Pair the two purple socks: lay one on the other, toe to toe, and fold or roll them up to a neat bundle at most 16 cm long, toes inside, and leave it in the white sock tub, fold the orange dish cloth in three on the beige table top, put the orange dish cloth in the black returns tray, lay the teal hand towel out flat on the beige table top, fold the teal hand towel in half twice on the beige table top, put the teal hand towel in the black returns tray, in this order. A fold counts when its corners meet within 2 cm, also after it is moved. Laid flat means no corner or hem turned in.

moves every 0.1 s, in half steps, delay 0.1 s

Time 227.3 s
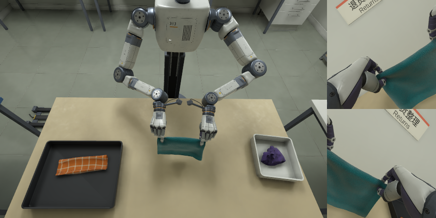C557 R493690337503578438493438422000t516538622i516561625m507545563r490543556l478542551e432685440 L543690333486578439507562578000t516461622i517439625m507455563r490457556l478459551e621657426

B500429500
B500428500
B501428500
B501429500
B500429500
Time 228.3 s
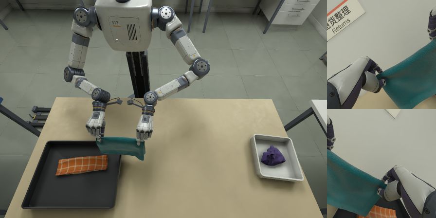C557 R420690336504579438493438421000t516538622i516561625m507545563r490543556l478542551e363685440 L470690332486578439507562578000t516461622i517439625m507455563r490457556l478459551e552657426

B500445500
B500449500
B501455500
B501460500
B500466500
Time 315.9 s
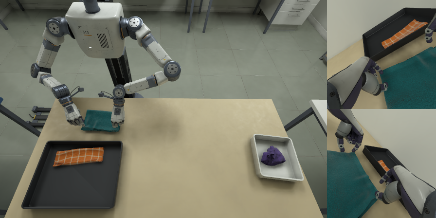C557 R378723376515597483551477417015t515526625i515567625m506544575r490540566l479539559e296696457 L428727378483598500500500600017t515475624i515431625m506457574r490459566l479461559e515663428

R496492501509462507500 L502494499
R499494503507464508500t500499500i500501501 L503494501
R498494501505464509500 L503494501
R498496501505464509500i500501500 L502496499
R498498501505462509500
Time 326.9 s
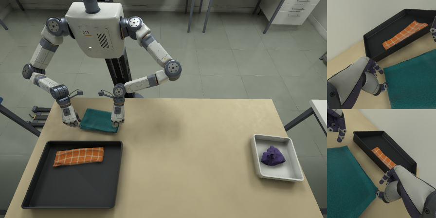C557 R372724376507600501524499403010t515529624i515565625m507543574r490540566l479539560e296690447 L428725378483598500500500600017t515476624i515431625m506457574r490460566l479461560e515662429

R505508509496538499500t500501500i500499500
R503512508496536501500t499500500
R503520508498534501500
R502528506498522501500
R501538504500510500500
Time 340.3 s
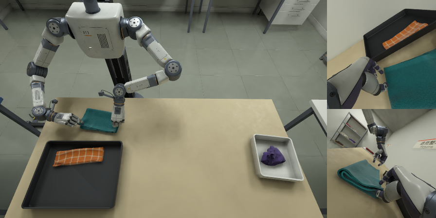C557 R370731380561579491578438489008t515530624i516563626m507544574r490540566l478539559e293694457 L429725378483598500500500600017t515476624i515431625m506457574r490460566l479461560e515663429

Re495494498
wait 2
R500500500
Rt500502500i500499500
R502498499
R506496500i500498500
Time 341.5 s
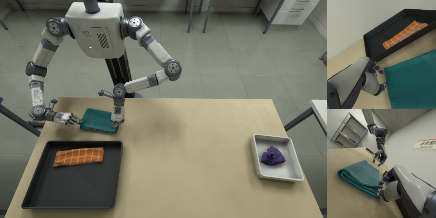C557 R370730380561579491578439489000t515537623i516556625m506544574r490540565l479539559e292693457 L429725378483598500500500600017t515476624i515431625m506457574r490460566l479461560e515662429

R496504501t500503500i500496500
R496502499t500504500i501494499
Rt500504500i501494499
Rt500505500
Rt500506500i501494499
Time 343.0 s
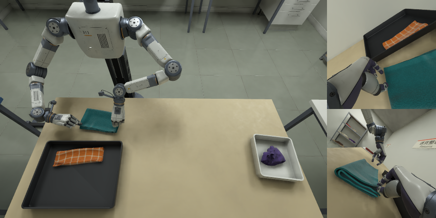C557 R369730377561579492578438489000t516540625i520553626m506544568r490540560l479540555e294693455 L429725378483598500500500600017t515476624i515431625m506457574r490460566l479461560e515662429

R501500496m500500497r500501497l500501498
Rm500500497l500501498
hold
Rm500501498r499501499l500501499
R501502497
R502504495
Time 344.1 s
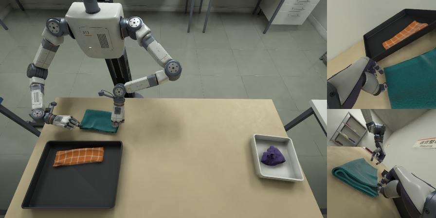C557 R370731375561579492578439489000t513537625i518553626m506544568r490541562l478540555e295694453 L429725378483598500500500600017t515476624i515431625m506457574r490460566l479461560e515663429

R504496499t502497499i497512499r500500502l500499504
R504498499t501494500i498512499m500500502l500500502
R504498499t500499500i500501499r500500502
R496498501t500497500i500499500r500500502
R484500501i500499500
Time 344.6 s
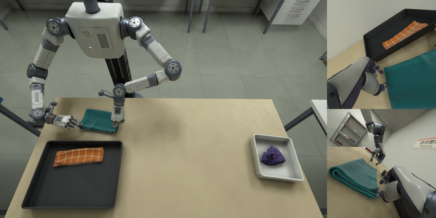C557 R371730375561579492578439489008t515532624i515565625m506544574r490541565l478539560e296693453 L429725378483598500500500600017t515476624i515431625m506457574r490460566l479461560e515663429

R473502501
R469502502
R471496502
R477488502
R485488501
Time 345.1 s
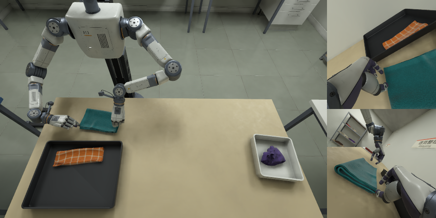C557 R365730375561579491578438489008t515530624i515564625m506544574r490540566l479539560e293692454 L428725378483598500500500600017t515476624i515431625m506457574r490460566l479461560e515663429

R494494500
hold
R500500500
Rt500499501i500501500
R503496508501508504500 L499498504
R508488518503522508500t500499500i500502500e464482538 L498492511497502499500t500501500i500499500
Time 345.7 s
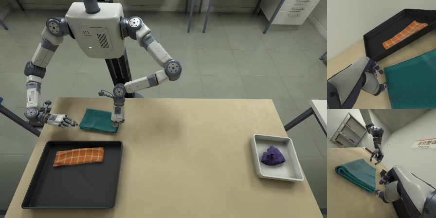C557 R363728375561579491578438489009t515530624i515564625m506544574r490540566l479539560e292692455 L429725378483598500500500600017t515476624i515431625m506457574r490460566l479461560e515663429

R514480527505532509500t500499500e452472551 L497488516496504499500
R514478529505536509500i500501500 L496488518496506499500
R514480527505536509500t500498500i500501500 L498490518496504499500t500501500
R513484525507536508500t500499500 L497492516496504499500i500499500
R512488521507532508500t500498500i499502500 L496494514497504499500
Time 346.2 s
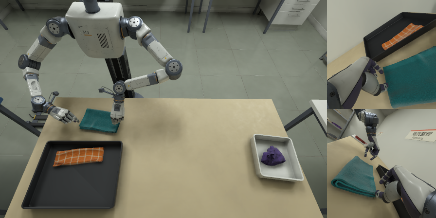C557 R366724381549585479576447463012t515528625i515566625m506544574r490540566l479539560e280682466 L428722382483599497503504600019t515477624i515430625m506457574r490460566l479461560e517662430

R510490518505526507500 L496496512497504499500
R508492516504522505500i500501500 L499496509e501492497
R510494518505520502500t500499500i500502500 L499498509497502499500t500501500
R510494518505520502500 L497498510497502499500
R512496517505520502500i500501500 L498498511497502499500
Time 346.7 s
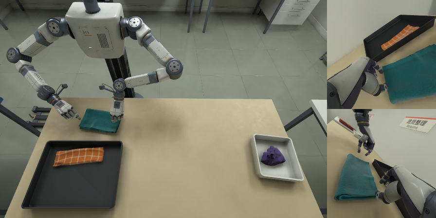C557 R369721386539588473569453445014t515526624i515568625m506544574r490540566l479539560e274674467 L427721385484599495506506600020t515477624i515429625m506457574r490460566l479461560e517661430

R510496516506524504500t500498500i500501500e519552538 L498498511498502501500t500501500i499499500
R510498516508528506500e530564544 L498500513498504501500
R511498519510534505500t501498500i500502500 L499502515497504499500t500501500
R512500521510536505500 L497502516496504499500i500499500
R512502523510536505500t501498500i500502500 L497502516496504499500t500501500
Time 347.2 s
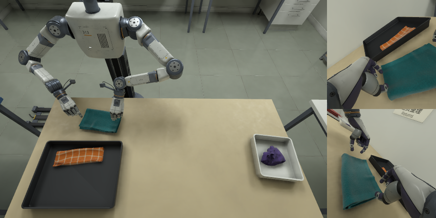C557 R371721390531591472556459428017t515524624i515569625m506544574r490540566l479539560e281687476 L427721388484599493508508599021t515478624i515428625m506457574r490460566l479461560e518662431

R512502523510536505500t500499500 L497502516496504499500i500499500
R512502523510536503500t500498500i500502500 L497502516496504499500t500501500i500499500
R512500523511536502500 L497500516496504499500
R514500523511536502500t500498500i500502500 L497500516497504499500t500501500i500499500
R514500523511536502500 L497502516497504499500
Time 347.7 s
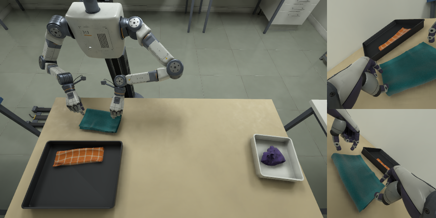C557 R374721397519594473530468410021t515522624i515572625m506544574r490540566l479539560e297704486 L426721392484598490512512599023t515479624i515427625m506457574r490460566l479461560e519664432

R514502523511536500500t500498500 L497502516496504499500i500499500
R512502523510534499500i500501500 L497502516496504499500t501501500
R512502523512534498500t500498500i500502500 L498502518496504499500i500499500
R512500523512536498500e573528508 L497502516496504499500t500501500
R512502523512534498500 L497502516496504499500t500501500
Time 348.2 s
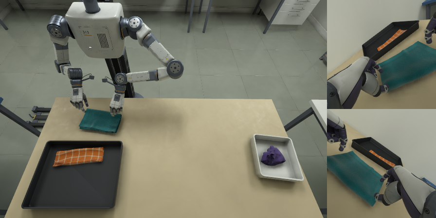C557 R377722404511597478496479402024t515520624i515574625m506544574r490540566l479539560e321717492 L425721397485598486516516597024t515480624i515426625m506457574r490460566l479461560e519666434

R509500514506522500500 L497502510
R504500505502508499500
L498500501
hold
R500502500 L500502500
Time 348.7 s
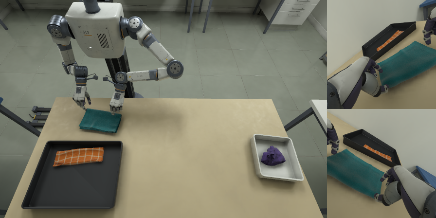C557 R378722406509598481483482403025t515519624i515575625m506544574r490540566l479539560e327718493 L425722398485598485517518597025t515481624i515425625m506457574r490460566l479461560e519666434

R500520500 L502520499
R500540500 L504540499e497512503
R501552502500502500500 L502550499
R501552502 L500550500500502500500
R503544501 L502546499
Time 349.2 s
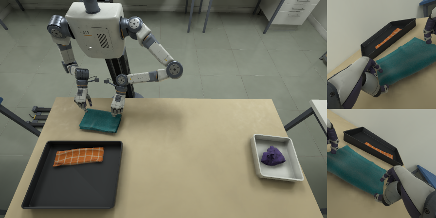C557 R378728406509598481482482403025t515519624i515575625m506544574r490540566l479539560e325718496 L425728398485598485517518597025t515481624i515425625m506457574r490460566l479461560e519669435

R502538499 L502538499
R500524500 L500524500
R500512500t500502500i500497500 L500512500
R499506498496500501500t500506499i500495499r500500499l500500499 L501506497494500502500t500495499i500505499m500500499
R499506496491500503500t501511498i501490498m500500497r500500497l501500497 L501506496490500501500t501490498i501511498m500500497r500500497l500500497
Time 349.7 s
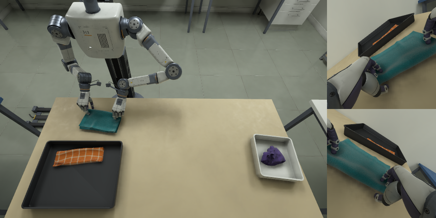C557 R378736406509598480482482403025t515519624i515575625m506544574r490540566l479539560e324717499 L425736398485598485518518597025t515481624i515425625m506457574r490460566l479461560e518672437

R499506496486500503500t501515497i501485497 L501506496485498501500t501485497i502515497e498512507
R499504498484500503500t501514497i502484497m500500497r500500497l501501497 L499504498484498503500i501512498m500500497r500500497
R499502498484500503500t501511497i502487497m500500497r500500497l501500497 L499502498484500503500t500489498i501513497m500500497r500500497l501500498
R499502498484500503500t500509498i501489497m500500497l500500498e489496512 L501502497484500503500t500491499i501511498m500500497r500500497l501499498
R499504496484500503500i501490498m500500497r500500497l500500498 L501502497484500501500i501511498m500500497r500500497l501499498
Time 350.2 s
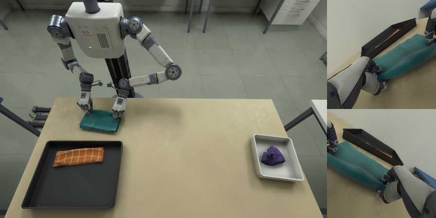C557 R378736405506594468483469406003t516535621i517563623m507544570r490540562l479540556e323716503 L425736397482594472517531594005t516467622i516436623m506457570r490460562l479461556e518675439

R499504496484500503500t500506499m500500497l500500498 L501504497484500501500t500492498i501511497m500500497r500500497l500500498
R499504498482500502500t500506499i501490497m500500497r500501497l500501498 L501504497482500504500t500491498i502512497m500500497l500500498
R499504498482500502500t501508498i501489496m500500497r500501497l500501498 L501502497480500505500t500490497m500500497r500499498l500500498
R499506498482500504500i501488496m500500497 L501504497480500503500t500490497i502512496m500499498l500499498
R501504496480500505500m500501498r500501498l500501499 L501504496482500502500t500490497i502513496m500499498r499499499e496512508
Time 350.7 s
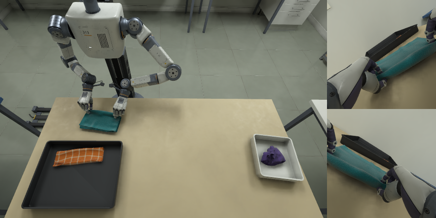C557 R378736404504588454484455412000t515539621i516561624m507544565r490541558l479540553e322715508 L425736396479588458516545588001t517464622i516440624m506457565r491460558l479460553e518679443

R499504496480500505500t501507498l500501499 L501502496482500504500t500490497m500499499r499499499
R499504496482500502500m500501499r500501499 L501502496482500504500m500499499l500499499
R499504496482502502500r499502499 L501504497480498503500t500489497i502514495r500499499
R499504498482502504500t501507498i502487496 L499504498482498502500i501514495r500498499
R499504498488500502500 L499502498488500502500i501515495
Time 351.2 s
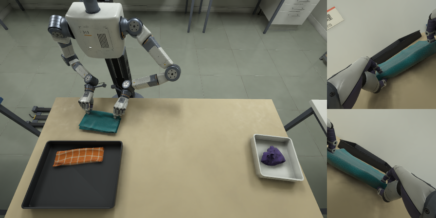C557 R378736403501580439485440421000t515539621i516561624m507545563r490542556l478541551e322714512 L425736395477579444515560579001t517463622i517439625m506455563r490459557l478458551e517683446

Rt501508498 Lt500489497
R499502498498500501500i502486495
L500502500i503516494
Lt500489496i503517494
R499500498
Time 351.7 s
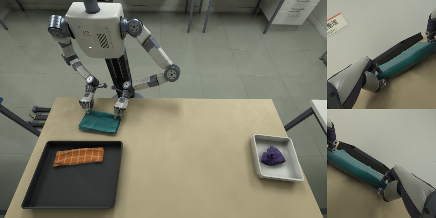C557 R378736403500576435486436425000t515540621i516561624m507545562r489543556l478542551e322713513 L425736394477576439514564575000t516462623i516439625m506455563r490457556l478458551e517685446

hold
R499500498504500499500
R500500500510500499500
R500500500512500498500
R500500500512500498500
R501500502512500498500i502487496
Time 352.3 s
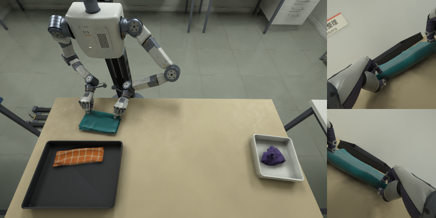C557 R378736403501579439486440421000t515540622i516561624m507545562r489543556l478542551e322714512 L425736394477576440514564575000t516462623i516439625m506455563r490457556l478458551e517685446

R499500503514500497500t501507498
R499498503514500497500t501504499i502490497m500500502r500499502l500500501
R501500502512500498500t500495501i500499499m500499504r500499503l501498503
R500500500512500498500t500489502i500505501m499499510r500498508l501498507
R500500500512500498500t500488502i499506501m500499506r500499505l501499504
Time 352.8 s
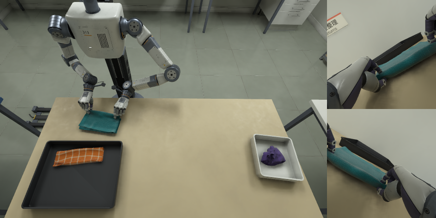C557 R378736404503586449484450415001t515537623i516562625m507544564r490542557l478541552e323714510 L425736394477576440514564575000t516462623i516439625m506455563r490457556l478458551e517685446

R500500500512500498500t500488502i499508501m500500503l500500502
R501498502514500497500t499488501i499506500m500500502r500500502l500500502
R496482501508500499500t499488501i499505500
R489462498501500502500t499489501m500500502r500500502
R480448492494494502500t500498500i500499500m500500502r500500502l501500501
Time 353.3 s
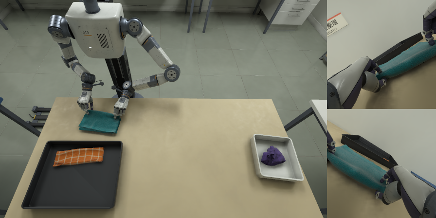C557 R378735405505591458483459410020t515523624i515571625m506543572r490541564l478539558e323715508 L425736394477576440514564575000t516462623i516439625m506455563r490457556l478458551e517685446

R478448486494486502500t500503500i500499500m500500502r500499502
R477462483494476502500t501509499i501494499m500500501r500499501e424476465
R480480479494468502500t500505500i500497500
R479492478494464502500t500504499i501495499
R482496479494462502500t499500500i500499500
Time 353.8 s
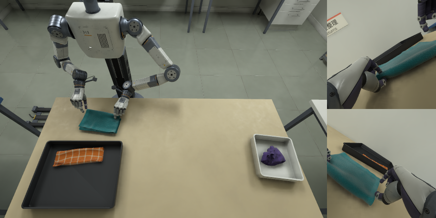C557 R373724401510589455499455411015t515525624i515568625m507543574r490540566l479539559e308710501 L425736394477576440514564575000t516462623i516439625m506455563r490457556l478458551e517684446

R482498479494462502500t500503499i500496499
R482500479494464500500t500500501i500501501
R482500479494464500500t500503500i500497500
R484502478496462499500t500499501i500501501
R486502477496462499500
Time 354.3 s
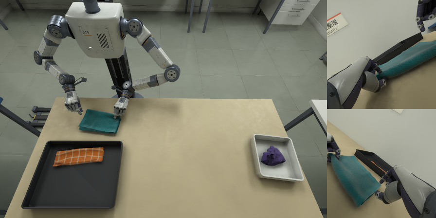C557 R369723395524586456529450418013t515527624i515567625m507543574r490540566l479539559e286695491 L425736394477576440514564575000t516462623i516439625m506455563r490457556l478458551e517684446

R486502477496462499500t500499500
R488502479494462500500
R490504478493464498500t500501500i500499500
R493504479495466498500
R492504477497466497500
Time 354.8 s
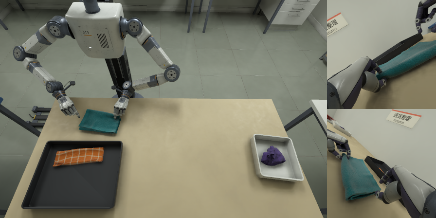C557 R366724390538584462554446435013t515527624i515567626m507543574r490540566l479539559e274677476 L425736394477576439514564575000t516462623i516439625m506455563r490457556l478458551e517685446

R492504477497466497500
R492506477495466498500e502448432
R494508477495464498500e511468439
R497510478497462497500t500501500i500499500
R498510477497462497500
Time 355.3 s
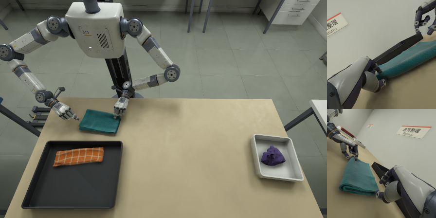C557 R364725384551582472569442457012t515527625i516566626m507543574r490540566l479539559e272662458 L425736394477576439514564575000t516462623i516439625m506455563r490457556l478458551e517685446

R498510477497462497500
R498508477497462497500
R498508477497462497500
R500506481497472497500
hold
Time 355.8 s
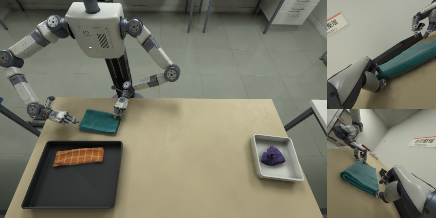C557 R364727379560579488578439485011t515528625i516565626m507543574r490540566l479539559e280662443 L425736394477576440514564575000t516462623i516439625m506455563r490457556l478458551e517685446

hold
hold
R501502502
R504510501
R510518499
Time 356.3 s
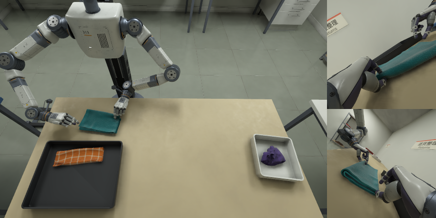C557 R364728378561579491578438489011t515528625i516565626m507543574r490540566l479539559e282663441 L424736394477576439514564575000t516462623i516439625m506455563r490457556l478458551e517685446

R512522498
R510522499
hold
R502506499
hold
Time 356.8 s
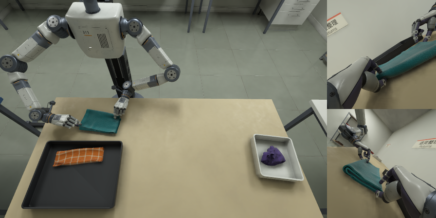C557 R366733378561579491578438489011t515528625i516565626m507543574r490540566l479539559e284666440 L425736394477576440514564575000t516462623i516439625m506455563r490457556l478458551e517685446

R500500500
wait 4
R497498499
hold
R500500500
hold
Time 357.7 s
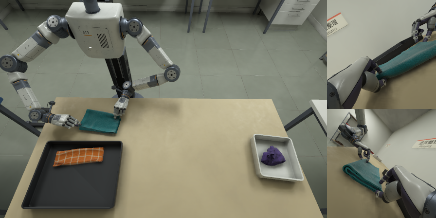C557 R366732378561579491578438489011t515528625i516565626m507543574r490540566l479539559e284665440 L425736394477576440514564575000t516462623i516439625m506455563r490457556l478458551e517685446

hold
R506500500
R513500500
R515500499
R515500499
R510496499
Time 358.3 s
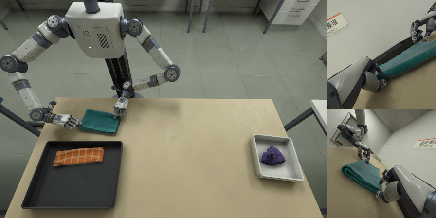C557 R368733378561579491578438489011t515528625i516565626m507543574r490540566l479539559e285666439 L425736394477576440514564575000t516462623i516439625m506455563r490457556l478458551e517685446

R506492500
R504490499
R504490501t500501499i500497499
R508490499t500506498i500493498r500500499
R510494499t500501500i500499500r501500500
